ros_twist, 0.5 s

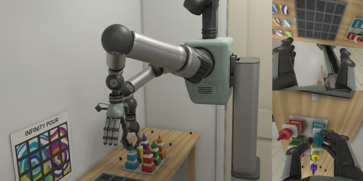R 464 -32 947, -1 0 -100, 99 15 -1, 27, tips 0 -21 146, 23 15 146, 0 23 147, -23 15 146. L 392 275 1125, 0 0 -100, 0 -100 0, 126, tips 0 76 145, 23 -74 147, 0 -74 147, -23 -74 147. Base. Camera -159 1394 1575, 37 -91 -20, -93 -37 -4

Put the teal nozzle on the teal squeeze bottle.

right_twist: {linear: {x: 0.001, y: -0.001, z: 0.000}, angular: {x: 0.00, y: 0.00, z: 0.57}}
right_gripper: {position: 0.028}
right_thumb: {thumb_x: 0.000, thumb_y: -0.015, thumb_z: 0.004}
right_index: {index_x: 0.000, index_y: 0.002, index_z: 0.000}
right_middle: {middle_x: 0.000, middle_y: 0.024, middle_z: 0.005}
right_ring: {ring_x: 0.000, ring_y: 0.002, ring_z: 0.000}
left_twist: {linear: {x: 0.000, y: 0.000, z: 0.000}, angular: {x: 0.00, y: 0.00, z: 0.00}}
left_gripper: {position: 0.126}
left_thumb: {thumb_x: 0.000, thumb_y: 0.000, thumb_z: 0.000}
left_index: {index_x: 0.000, index_y: 0.000, index_z: 0.000}
left_middle: {middle_x: 0.000, middle_y: 0.000, middle_z: 0.000}
left_ring: {ring_x: 0.000, ring_y: 0.000, ring_z: 0.000}
cmd_vel: {linear: {x: 0.000, y: 0.000}, angular: {z: 0.000}}
